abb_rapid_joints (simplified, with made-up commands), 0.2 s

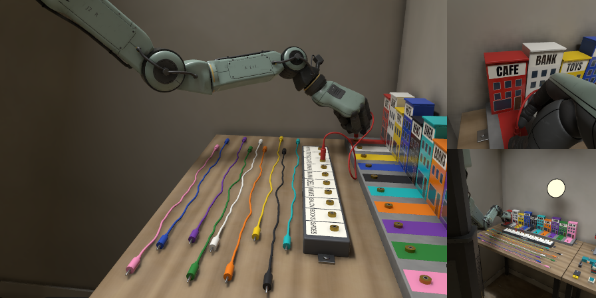R joints 11 41 57 -26 -55 80, 874 -211 60, 51 12 -85, 28 -96 4, 6, tips 19 38 149, 21 74 150, 8 52 90, -13 49 80. Torso joints 541. Base. Camera 12 -1022 330, 46 84 -28, 88 -48 -1
MoveAbsJ [11.3,40.9,56.6,-26.1,-55.2,79.7], v10, fine, tool0;
g_MoveTo 5.6;
Set_thumb [19.5,38.5,149.0];
Set_index [21.2,74.1,150.0];
Set_middle [8.0,52.3,89.6];
Set_ring [-13.3,48.7,79.8];
Set_torso [541.0];
Set_base [0.0,0.0,0.0];

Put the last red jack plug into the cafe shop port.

MoveAbsJ [11.2,40.9,56.9,-26.0,-55.5,79.5], v20, fine, tool0;
g_MoveTo 0.0;
Set_thumb [19.4,43.8,148.9];
Set_index [21.2,70.5,150.0];
Set_middle [8.0,52.6,89.7];
Set_ring [-13.3,48.7,79.9];
